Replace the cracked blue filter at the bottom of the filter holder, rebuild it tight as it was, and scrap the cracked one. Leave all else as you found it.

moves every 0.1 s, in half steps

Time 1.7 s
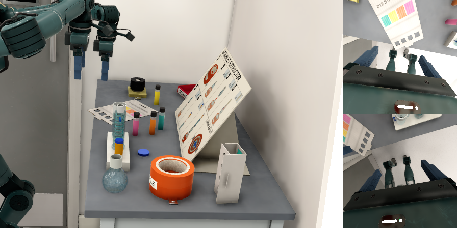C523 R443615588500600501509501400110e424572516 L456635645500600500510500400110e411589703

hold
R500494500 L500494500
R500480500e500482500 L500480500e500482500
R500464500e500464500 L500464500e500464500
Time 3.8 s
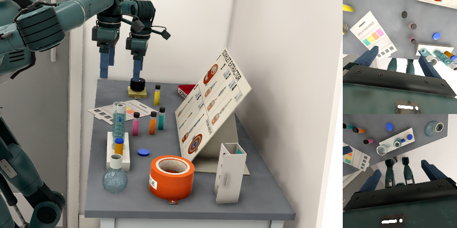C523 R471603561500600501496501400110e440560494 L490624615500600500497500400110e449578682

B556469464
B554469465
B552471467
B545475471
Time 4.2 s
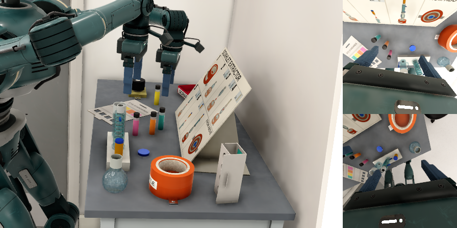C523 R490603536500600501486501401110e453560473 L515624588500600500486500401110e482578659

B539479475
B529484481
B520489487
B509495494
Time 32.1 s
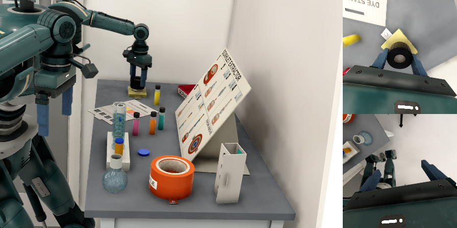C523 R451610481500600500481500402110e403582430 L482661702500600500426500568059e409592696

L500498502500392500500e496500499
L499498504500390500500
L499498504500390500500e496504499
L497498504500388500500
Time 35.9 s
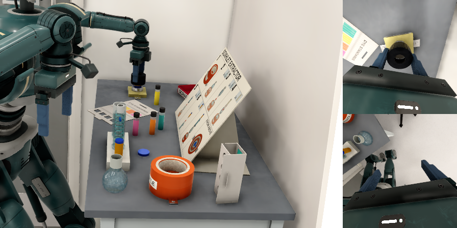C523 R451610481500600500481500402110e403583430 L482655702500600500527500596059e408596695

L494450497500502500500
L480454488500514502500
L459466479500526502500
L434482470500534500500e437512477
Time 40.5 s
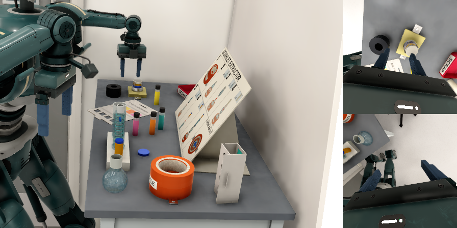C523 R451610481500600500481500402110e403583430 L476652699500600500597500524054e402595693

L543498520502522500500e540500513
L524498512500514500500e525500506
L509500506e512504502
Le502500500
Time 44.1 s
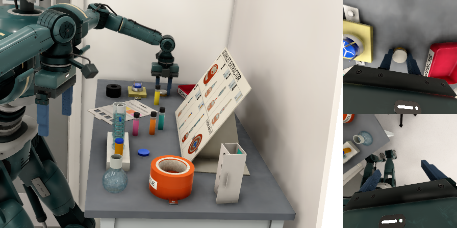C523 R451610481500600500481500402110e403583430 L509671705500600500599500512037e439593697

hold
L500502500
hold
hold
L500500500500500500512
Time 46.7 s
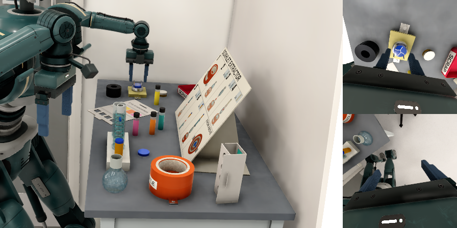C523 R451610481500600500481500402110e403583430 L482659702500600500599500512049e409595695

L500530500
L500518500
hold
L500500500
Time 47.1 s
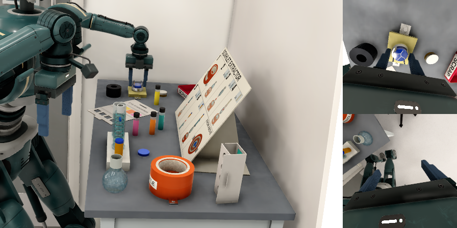C523 R451610481500600500481500402110e403583430 L482663702500600500599500512049e409595696

L500498500500500500485
hold
L500500500
hold
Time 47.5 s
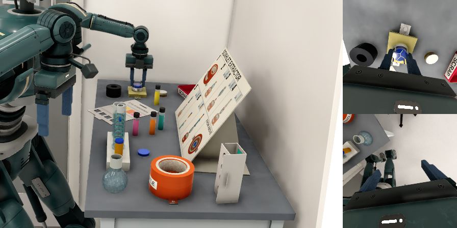C523 R451610481500600500481500402110e403583430 L482663702500600500599500512036e409595696

L500498500
L500488500
L500476500500500500497
L500466500e492504499
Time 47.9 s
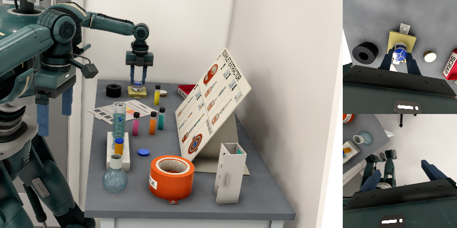C523 R451610481500600500481500402110e403583430 L482660703500600500599500512036e409595695

L502462498500502500500e498504500
L514470500500512500500e514504502
L528482503500524500500
L538492502500532500500
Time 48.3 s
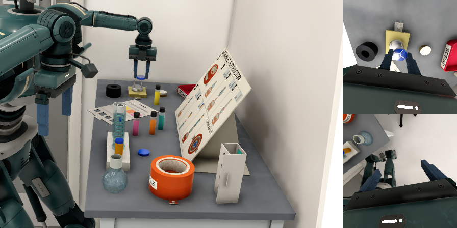C523 R451610481500600500481500402110e403583430 L486654703500600500600500500036e411595696

L542496503500536500500
L546498504500536500500
L550500504500538500500
L550500503500538500500
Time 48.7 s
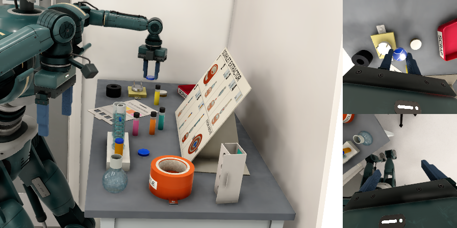C523 R451610481500600500481500402110e403583430 L497654704500600500596500472036e421594697

L550500503500538498500
L550500504500536498500
L550500504500536500500
L552500505502538500500
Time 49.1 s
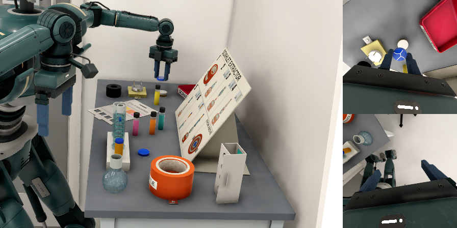C523 R451610481500600500481500402110e403583430 L508654705500600500584500446036e432593697

L552498505502538498500
L550498503500538498500
L550500503500538500500
L550500504500536500500
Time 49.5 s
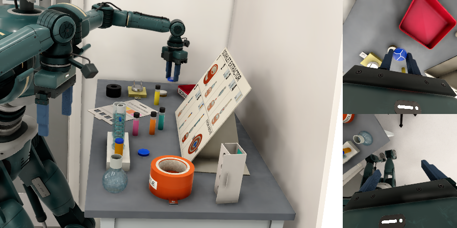C523 R451610481500600500481500402110e403583430 L519654706500600500565500424036e444592696

L550498504500536500500
L550498504500538498500
L552500503500538498500
L550500503502538498500
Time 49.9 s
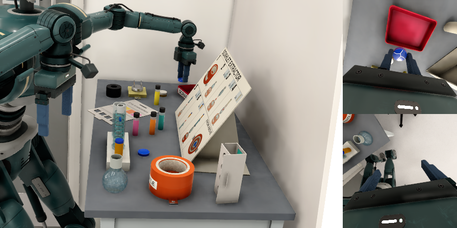C523 R451610481500600500481500402110e403583430 L530654706500600500541500409036e456591692

L546500504502536500500
L540502503500536500500
L536506502500534498500
Re498500500 L526512502500528498500e532498481
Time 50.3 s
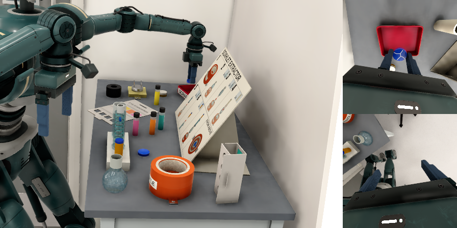C523 R451610481500600500481500402110e403583430 L539655707500600500516500401036e467592687

L514514502500518500500
L506508501
L502502500502502500500
hold
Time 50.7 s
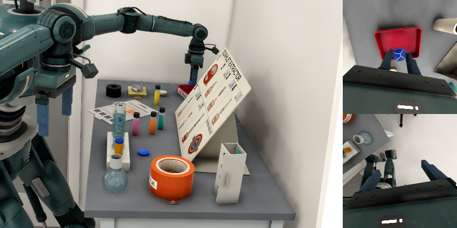C523 R451610481500600500481500402110e403583430 L540656707500600500510500400036e469591685

L500500500
L500504500
L500518500
L500534500
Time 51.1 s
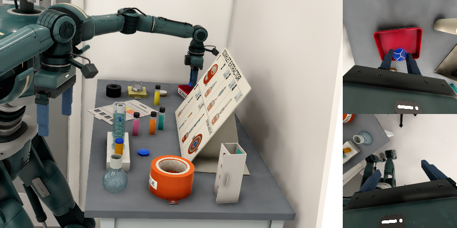C523 R451610481500600500481500402110e403583430 L540659707500600501510501400036e470592685

L500548500
L502552500
L502542500
L500526500
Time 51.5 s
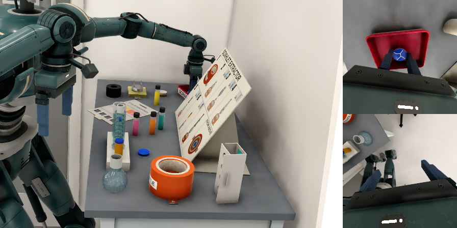C523 R451610481500600500481500402110e403583430 L540669707500600501510501400036e472596683

L500514500
L500508500
hold
L500502500
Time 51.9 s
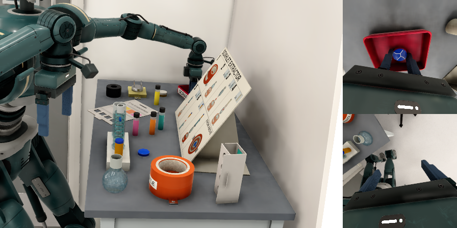C523 R451610481500600500481500402110e403583430 L540670707500600501510501400036e472597683

hold
hold
L500500500500500500513
hold
hold
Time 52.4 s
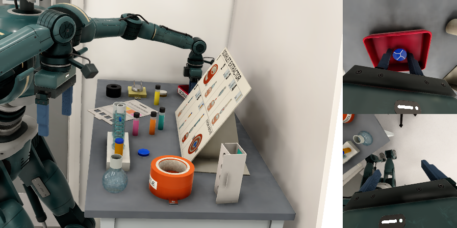C523 R451610481500600500481500402110e403583430 L540671707500600500510500400048e472597683

hold
L500498500
L500486500
L500472500
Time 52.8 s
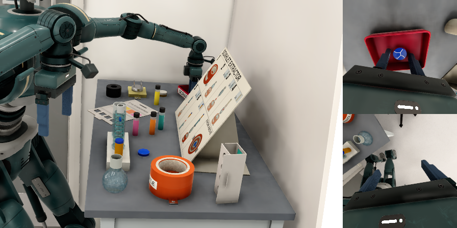C523 R451610481500600500481500402110e403583430 L540668707500600501510501400049e472596683

L500456500
L498444500498502500500
L498432500500514500500
L498430500500528500500
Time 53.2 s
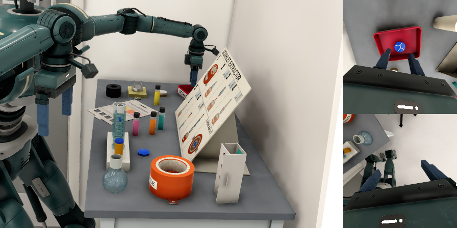C523 R451610481500600500481500402110e403583430 L540656707500600500503500400049e469592685

L497430495500534500500
L492434488500536500500e485474507
L484450475500538500500
L476468459500536500500
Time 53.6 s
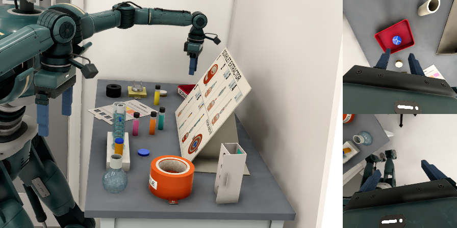C523 R451610481500600500481500402110e403583430 L538643703500600500475500403049e465588687

L469484446500536500500
L464494435500536500500
L463498431500536502500
L461500430500538502500
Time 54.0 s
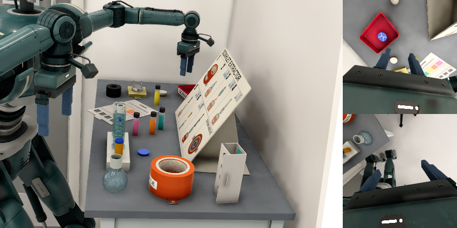C523 R451610481500600500481500402110e403583430 L530641689500600501449501414049e456589692

L461502430500538500500
L461502430500536500500
L461502430500536502500
L461502430498536502500
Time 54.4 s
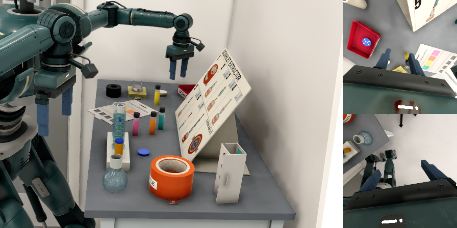C523 R451610481500600500481500402110e403583430 L521642674500600501427501431049e450590694

L461500430498536500500
L463500431500536500500
L465500429500536502500
L470502428500536502500
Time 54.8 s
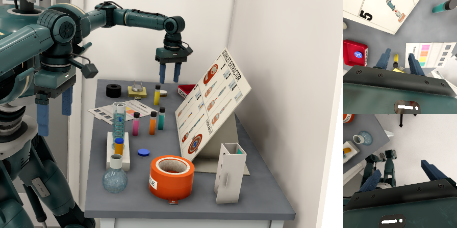C523 R451610481500600500481500402110e403583430 L513642658500600501411500454049e448590695

L474500429500536500500
L476500425500536500500
L479500423500536502500
L483500424500536502500e537488484
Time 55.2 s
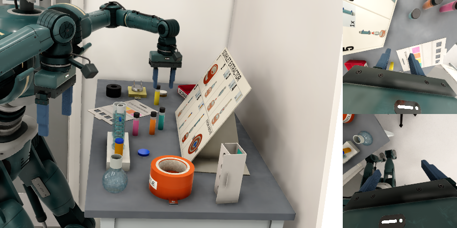C523 R451610481500600500481500402110e403583430 L508642642500600501402500480049e453590693

L485500420500536500500e544486481
L489500421498536500500e546486479
L491500421498536500500
L491500421500536500500
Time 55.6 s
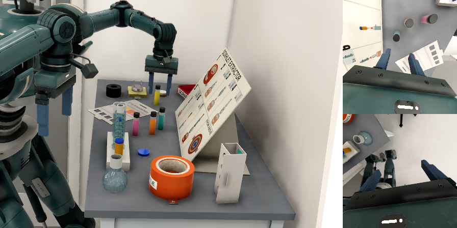C523 R451610481500600500481500402110e403583430 L506642624501600500400501508049e464587688

L491502421500536500500
L489500419500536500503
L489500419500536500500
L491500421500536500500
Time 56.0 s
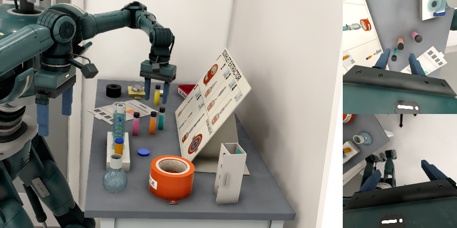C523 R451610481500600500481500402110e403583430 L503642607501600501406500535052e477585678

L491500421500536500500e556486443
L491500421500536502500e553482440
L491500421498536500500
L489500421498536500500
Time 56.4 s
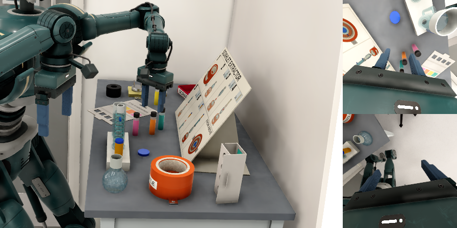C523 R451610481500600500481500402110e403583430 L501642589500600500419500559052e489582665

L489500419500536500500
L489502421500536500500
L491512434500536500500
L493526448500536500500
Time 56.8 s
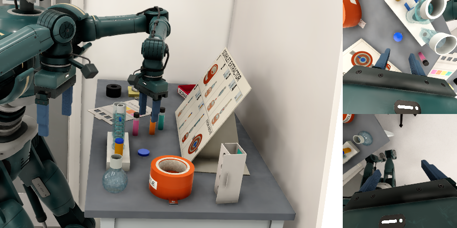C523 R451610481500600500481500402110e403583430 L499644574500600501439500579052e498582649

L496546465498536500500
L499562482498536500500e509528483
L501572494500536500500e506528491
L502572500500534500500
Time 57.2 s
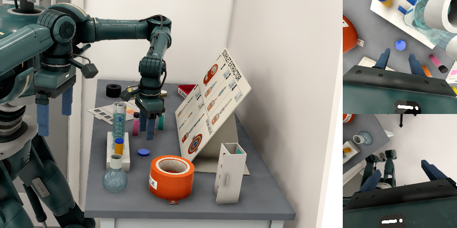C523 R451610481500600500481500402110e403583430 L499658570500600500463500593052e501588643

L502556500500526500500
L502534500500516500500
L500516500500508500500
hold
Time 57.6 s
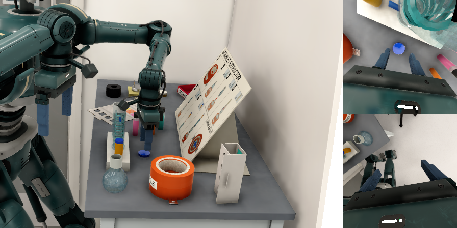C523 R451610481500600500481500402110e403583430 L499664570500600500473500596052e501592642

hold
hold
hold
L505500481500496500500
